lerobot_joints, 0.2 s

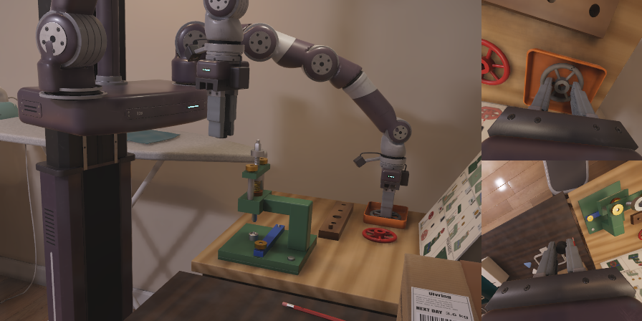R joints -16 12 16 117 0 35 16, 369 -101 308, -1 -1 -100, -1 100 -1, 21. L joints 34 87 7 40 0 46 -15, 499 487 26, -1 -1 -100, -33 94 -1, 38. Torso joints 792. Base. Camera 906 -805 469, -56 80 -24, 81 58 4
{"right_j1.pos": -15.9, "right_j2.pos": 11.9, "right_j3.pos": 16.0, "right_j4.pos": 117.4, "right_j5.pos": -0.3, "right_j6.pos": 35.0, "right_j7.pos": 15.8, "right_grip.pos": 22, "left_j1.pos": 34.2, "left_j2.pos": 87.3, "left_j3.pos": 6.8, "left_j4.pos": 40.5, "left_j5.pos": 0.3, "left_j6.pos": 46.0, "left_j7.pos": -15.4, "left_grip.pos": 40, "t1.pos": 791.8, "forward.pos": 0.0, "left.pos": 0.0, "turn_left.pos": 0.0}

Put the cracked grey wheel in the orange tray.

{"right_j1.pos": -15.8, "right_j2.pos": 11.8, "right_j3.pos": 16.0, "right_j4.pos": 117.5, "right_j5.pos": -0.3, "right_j6.pos": 35.0, "right_j7.pos": 15.6, "right_grip.pos": 0, "left_j1.pos": 33.5, "left_j2.pos": 81.3, "left_j3.pos": 9.1, "left_j4.pos": 45.4, "left_j5.pos": 0.4, "left_j6.pos": 44.7, "left_j7.pos": -14.7, "left_grip.pos": 40, "t1.pos": 791.9, "forward.pos": -0.2, "left.pos": -0.2, "turn_left.pos": 0.0}
